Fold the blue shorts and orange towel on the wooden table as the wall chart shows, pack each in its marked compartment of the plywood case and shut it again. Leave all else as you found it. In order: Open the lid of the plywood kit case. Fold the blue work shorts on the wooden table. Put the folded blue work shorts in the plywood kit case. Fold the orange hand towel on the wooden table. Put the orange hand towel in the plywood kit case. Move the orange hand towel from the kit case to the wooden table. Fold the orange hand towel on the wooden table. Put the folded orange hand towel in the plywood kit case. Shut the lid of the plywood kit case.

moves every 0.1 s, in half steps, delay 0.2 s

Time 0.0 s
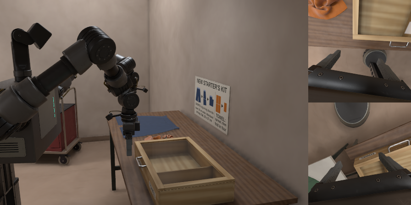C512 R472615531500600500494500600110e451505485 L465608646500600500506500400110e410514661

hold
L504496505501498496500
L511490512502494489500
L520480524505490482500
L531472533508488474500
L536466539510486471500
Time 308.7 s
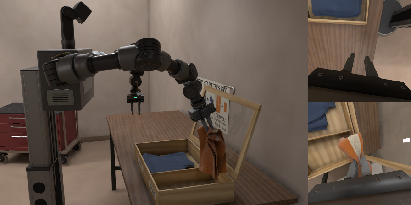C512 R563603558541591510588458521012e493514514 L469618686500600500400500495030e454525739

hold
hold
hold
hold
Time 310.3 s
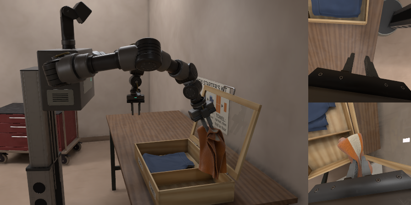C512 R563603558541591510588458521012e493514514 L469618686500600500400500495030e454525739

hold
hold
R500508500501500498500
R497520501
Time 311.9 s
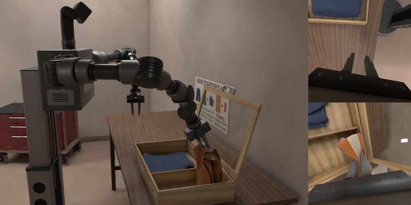C512 R558626557544589511587454521012e493531510 L469618686500600500400500495030e454525739

R464536492
R464536492
R464534492
R464536492
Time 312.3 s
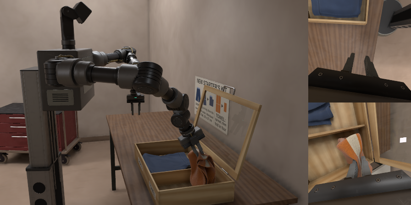C512 R552634555546588511586453521012e492536506 L469618686500600500400500495030e454525739

R465538491500500500500
R465538491501500503500e491530484
R464538492499500504500e490538483
R466538493499500504500e490536486
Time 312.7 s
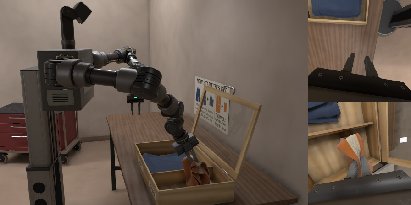C512 R545641554545588511586453521012e491540503 L469618686500600500400500495030e454525739

R466540493e491534489
R467538492501500503500
R467540492499500504500
R468540493499500504500
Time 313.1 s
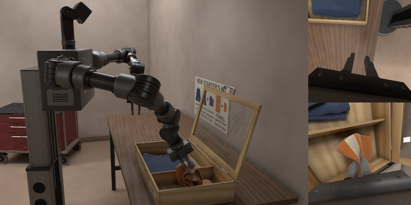C512 R538649552543590510587456521012e489547500 L469618686500600500400500495030e454525739

R468542493499500504500
R470542494499500504500
R471542492498500506500
R471542492
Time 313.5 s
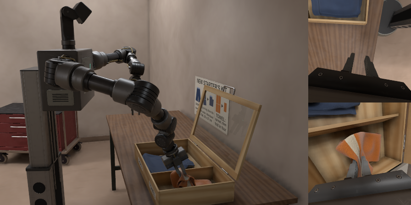C512 R531657551540591510589459521012e488552499 L469618686500600500400500495030e454525739

R476534493498500503500
R481526496
R491512499501500503500
hold
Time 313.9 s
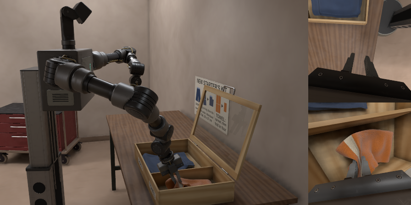C512 R526666549537592509590461522012e486557499 L469618686500600500400500495030e454525739

hold
hold
R498500496
R497502491
R496502488
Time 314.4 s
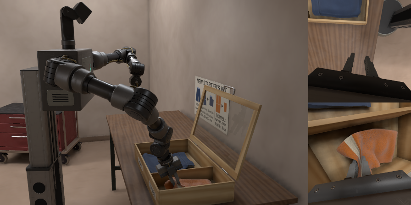C512 R525667549537593509590462521012e486558499 L469618686500600500400500495030e454525739

R496502488
R496502488
R497502491
R499500494
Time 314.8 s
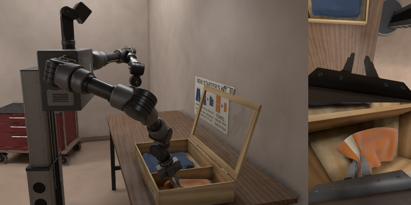C512 R524668547537593509590462522012e485558497 L469618686500600500400500495030e454525739

hold
hold
hold
R498498499500500500512
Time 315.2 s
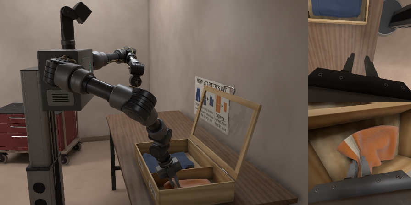C512 R524668546537593509590462521012e485558496 L469618686500600500400500495030e454525739

R498498499500500500528
R498498499
R498496499499500502532
R497494501
R494492501
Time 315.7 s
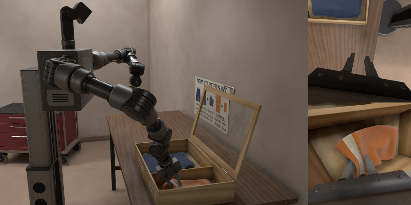C512 R524667545537593509590462522039e485558496 L469618686500600500400500495030e454525739

R491490499
R489484498
R486476495
R483468496
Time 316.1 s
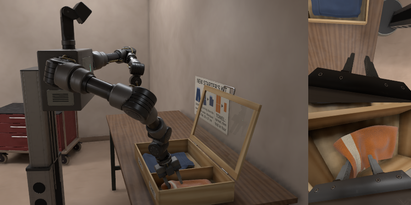C512 R523666545536593509590463522050e485557495 L469618686500600500400500495030e454525739

R481458496499500502500
R482450497498500506500
R489438502497500508500
R495430507498500506500
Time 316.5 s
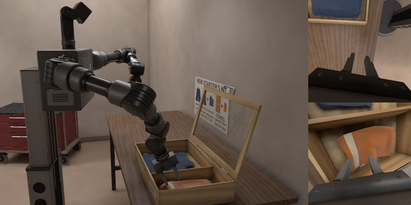C512 R519657544535593508591464522050e485551492 L469618685500600500400500495030e454525739

R504424512
R513422516501500498500e508442506
R521424522502500494500
R526434525502500494500
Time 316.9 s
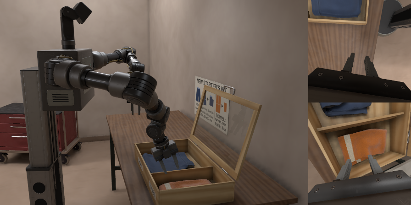C512 R519644546533594508592466522050e486543491 L469618686500600500400500495030e454525739

R520458516501500496500
R510484507
R502498501
hold
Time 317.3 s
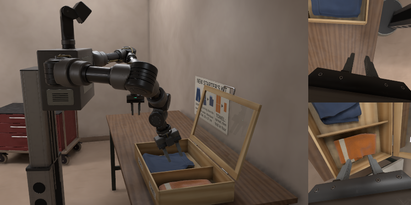C512 R523633550536593509590463522050e487534493 L469618686500600500400500495030e454525739

hold
B504500500
B516500500
B532500500
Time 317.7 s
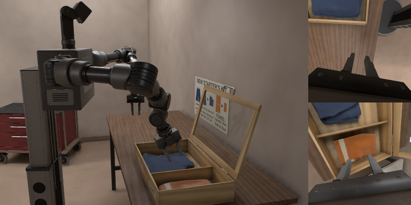C512 R523633550536593509590463522050e488534493 L469618685500600500400500495030e454525739

B544500500
B551500500
B550500500
B543500500
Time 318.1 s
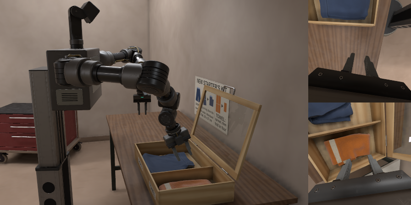C512 R540633550536593509590463522050e505534494 L487618686500600500400500495030e472525739

B530500500
B513500501
hold
hold
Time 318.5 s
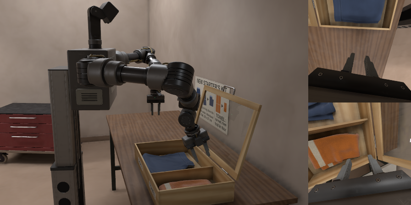C512 R555634551535593509591463522050e517534494 L501619687499600500400499495030e484525740

hold
hold
hold
R506514502499502504500
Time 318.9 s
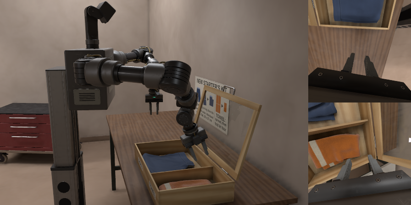C512 R553633551536593509590463522050e518534494 L499618687500600500400500495030e485525740

R506524502500504507500
R509538504498506513500
R517550504497506515500
R523560506496508519500
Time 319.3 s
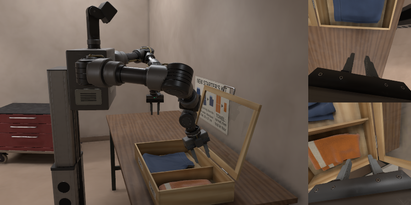C512 R555637551533594508592466520050e519535496 L500618687500600500400500495030e485525740

R524562504496508519500
R523560506496508519500
R519558504497508518500
R518558505497508518500
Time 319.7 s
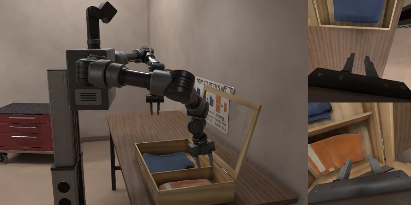C512 R559649552521598504596479516050e521542504 L500618687500600500400500495030e485525740

R518556505496508517500
R517546504497506515500
R514534505498504511500
R507518500
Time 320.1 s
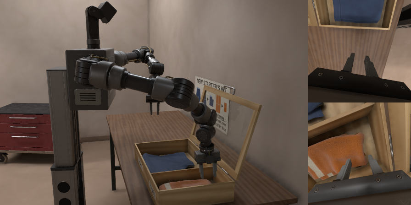C512 R562660553508600501599492511050e523551517 L499618686500600500400500495030e485525740

hold
R499498497
hold
hold
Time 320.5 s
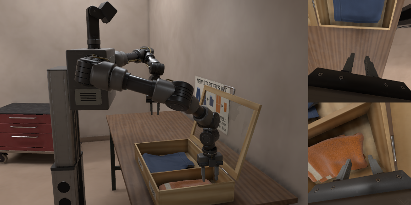C512 R564663554505600500599495510050e523555523 L500618687500600500400500495030e485525740

R507522507501500496488
R510542514502500494500
R506550512501500496500
R504540505
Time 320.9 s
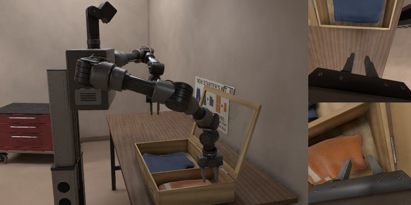C512 R565666554506600500599494510045e523556523 L500618687500600500400500495030e485525740

R500532500
R498524499
R498518499
R500514500
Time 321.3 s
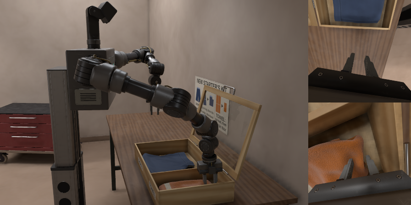C512 R565674555508600501599492510038e521564529 L500618687500600500400500495030e485525740

hold
hold
hold
R500504500501500498494
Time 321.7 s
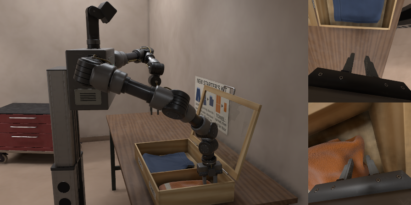C512 R565676556508600501599492510038e521566529 L499618687500600500400500495030e485525740

R498504499501500498488
R498504499
R500504500500500500497
hold
hold
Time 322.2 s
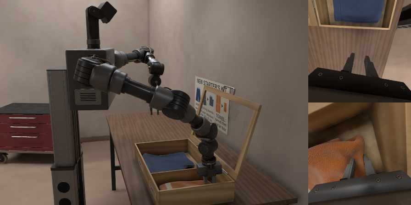C512 R565676555508600501599492510026e521566529 L499618687500600500400500495030e485525740

hold
R500502500498502499492
hold
R502502501500500500500
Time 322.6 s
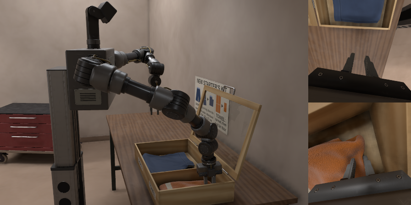C512 R565676555508600501599492510025e521566529 L499618687500600500400500495030e485525740

hold
R500502500501500498494
hold
hold
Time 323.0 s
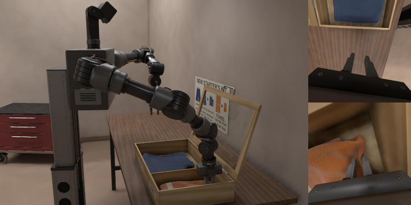C512 R565676556508600501599492510017e521566530 L499618687500600500400500495030e485525740

hold
R500502500500500500496
hold
R500502500
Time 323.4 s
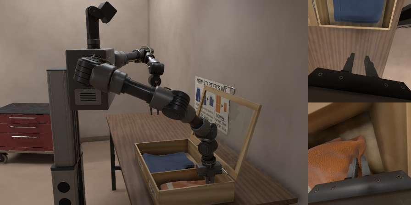C512 R565676555508600501599491509008e521566529 L499618687500600500400500495030e485525740

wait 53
R500502500
hold
hold
R497492501
R494480501
R493466500499498502500
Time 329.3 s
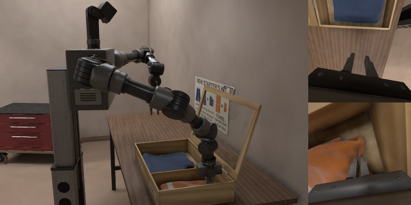C512 R565676555508600501599492509007e521566529 L499618687500600500400500495030e485525740

R488456499499496504500
R486444500499494504500
R478438497500494507500
R473436496499496509500
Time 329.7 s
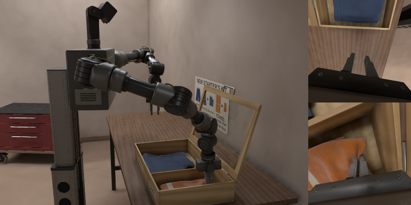C512 R563669556507600501599493511006e522561525 L500618687500600500400500495030e485525740

R471440497499496509500
R473450496499496509500
R480462498500496507500
R488478499
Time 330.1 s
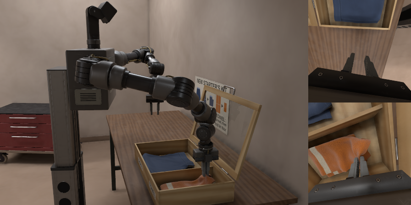C512 R558657555502600500599498515006e524551519 L500618687500600500400500495030e485525740

hold
R498500499
hold
hold
hold
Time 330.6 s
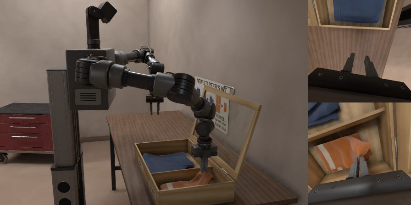C512 R556653555500600500599500516006e524547517 L500618687500600500400500495030e485525740

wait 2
R498498499
R491488499501498503500
R482476495498498506500
R468460493498498511500
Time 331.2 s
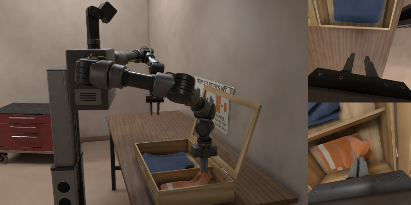C512 R556653555499600500599500516006e524547517 L500618687500600500400500495030e485525740

R460448492496498512500
R455444491498496513500
R454444490498496513500
R450446488497496515500
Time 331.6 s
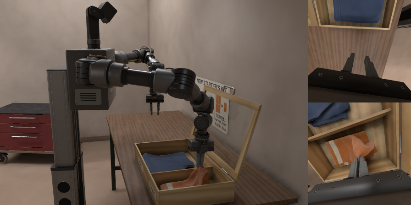C512 R549644553493600498598507518006e524541514 L500618687500600500400500495030e485525740

R445452489497496515500
R440458488497498515500
R437462486497498515500
R437464486497498515500
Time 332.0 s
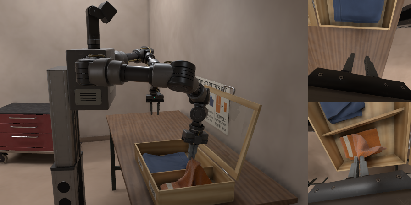C512 R537633551483598496596518520006e523533508 L500618687500600500400500495030e485525740

R434466486497496515500e495476479
R433468485497496515500e494476481
R433470485497498515500
R431478484496500517500
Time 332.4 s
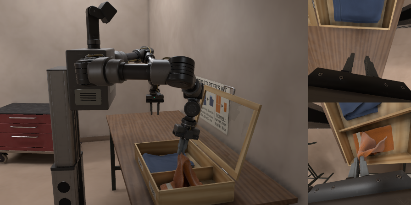C512 R526627548475597494594526522006e522530505 L500618686500600500400500495030e485525740

R431488484496500517500e496488488
R428496484497500515500e496488492
R426498483497500515500e495492489
R426500483496500517500
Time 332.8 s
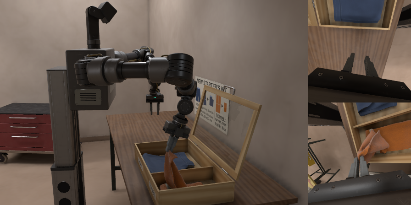C512 R512623545465593492591536521006e521527501 L500618687500600500400500495030e485525740

R426502483496500517500
R428508482497500515500
R432516482498500513500
R433524485498500513500
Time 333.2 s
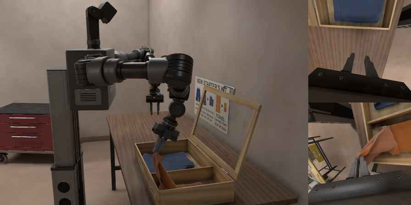C512 R498624541456589489587546520006e520527499 L500618687500600500400500495030e485525740

R436528487498500513500
R437532486498500513500
R437532486496500512500
R441538486496500512500
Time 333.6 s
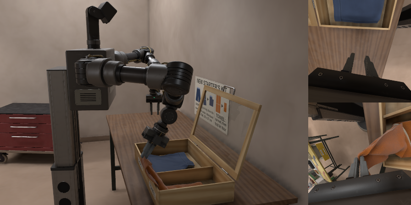C512 R483629538447584488582554520006e519536496 L500618687500600500400500495030e485525740

R447544488498500511500
R458552490500500507500
R464556492499500504500
R471548492499500504500
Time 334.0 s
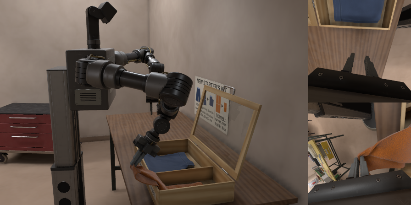C512 R472638535441580486578560519006e517547496 L500618687500600500400500495030e485525740

R479536495
R489520498
hold
hold
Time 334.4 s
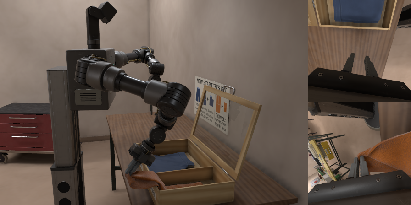C512 R468646534440578486576562518006e516553496 L500618687500600500400500495030e485525740

hold
hold
R500498500500500500519
hold
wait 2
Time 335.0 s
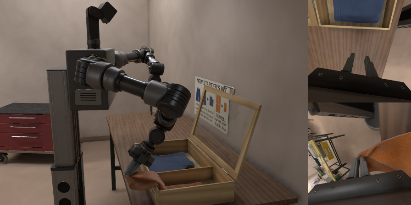C512 R468646534440579486576562518013e516554496 L500618687500600500400500495030e485525740

R500498500500500500515
R503496499
R503494499500500500505
R504490501
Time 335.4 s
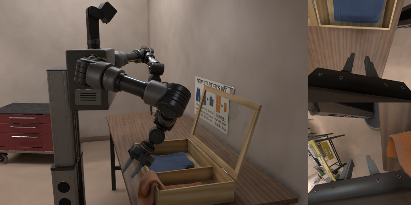C512 R468646534440579486576562518040e516554496 L500618687500600500400500495030e485525740

R508482503
R512470504499500497500
R521458505500500493500
R536446508502500489500
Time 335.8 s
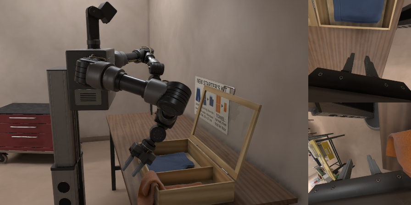C512 R469643535440579486577562518044e516552496 L500618687500600500400500495030e485525740

R551442511503500485503
R565450516505498482500
R575466518506498477505
R584480519505498475500
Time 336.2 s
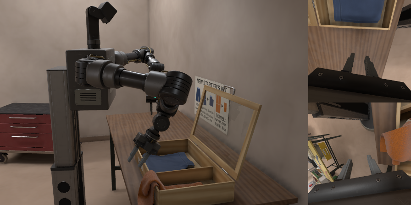C512 R479631537449585488583553520047e518539494 L500618687500600500400500495030e485525740

R593492520507498473503
R596498523507496473500e508472513
R596504523507496473500e509476516
R595510522507496476500
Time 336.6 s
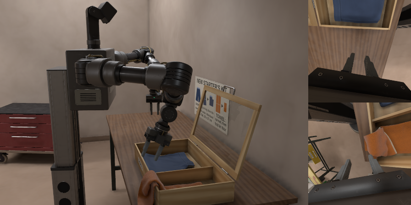C512 R497629541465593491590537523053e518533495 L500618687500600500400500495030e485525740

R592518522505496479500
R589530523505496482500
R587536521505496482500
R588540520504496483500
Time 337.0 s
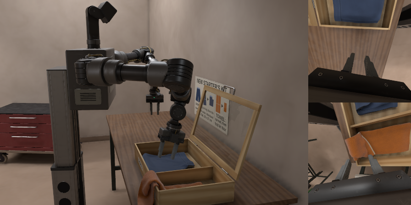C512 R513631545477597494593523527053e520531498 L499618687500600500400500495030e485525740

R583542521504496483500
R578544520504496483500
R572550518506496485500
R566560517505496486500
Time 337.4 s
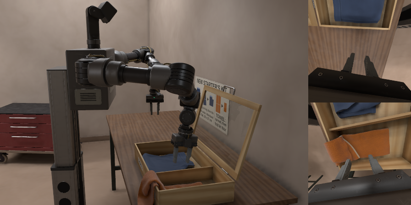C512 R532640550490599497595511530053e522537505 L500618687500600500400500495030e485525740

R556570514504498491500
R547578513503498492500
R538578512503498492500
R528566509502498494500
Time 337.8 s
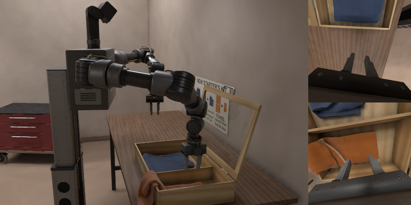C512 R544651553496600499595504532053e523544510 L500618687500600500400500495030e485525740

R518546505
R508522503499500497500
hold
hold
